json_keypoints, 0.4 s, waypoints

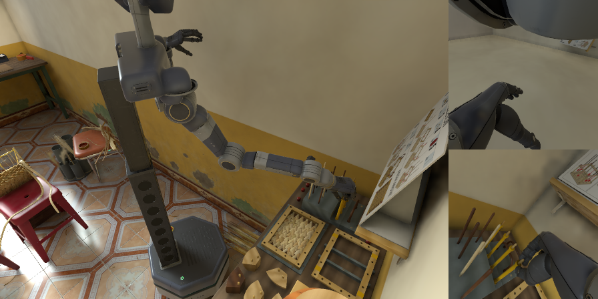R 632 -478 168, 26 -8 -96, 92 -28 27, 9, tips 14 30 124, 16 58 126, 5 50 122, -10 40 66, -21 39 60. L 279 317 601, 89 -2 -45, -35 58 -73, 96, tips 15 12 123, 21 -106 124, 4 -106 125, -13 -107 122, -28 -104 102. Base. Camera -33 -979 980, 25 75 -62, 94 -35 -5
{"right": {"points": [600.9, -468.2, 283.2, 618.8, -474.1, 163.8, 645.5, -482.1, 171.7], "thumb": [14.0, 29.9, 124.3], "index": [15.9, 58.1, 125.9], "middle": [4.6, 49.7, 121.8], "ring": [-10.1, 40.3, 66.2], "little": [-21.0, 39.2, 59.6]}, "left": {"points": [172.1, 319.8, 654.4, 259.1, 351.1, 558.4, 299.8, 283.3, 643.2], "thumb": [15.0, 12.0, 123.1], "index": [21.1, -105.7, 124.2], "middle": [4.0, -106.2, 125.3], "ring": [-12.5, -106.9, 121.5], "little": [-28.1, -104.4, 102.2]}, "base": [0.0, 0.0, 0.000]}

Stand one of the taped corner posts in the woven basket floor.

{"right": {"points": [601.0, -467.7, 283.6, 622.6, -474.8, 165.3, 641.8, -480.6, 171.0], "thumb": [15.0, 38.9, 122.3], "index": [16.3, 57.3, 125.5], "middle": [4.7, 50.1, 122.1], "ring": [-10.1, 40.3, 66.4], "little": [-20.7, 39.2, 59.8]}}
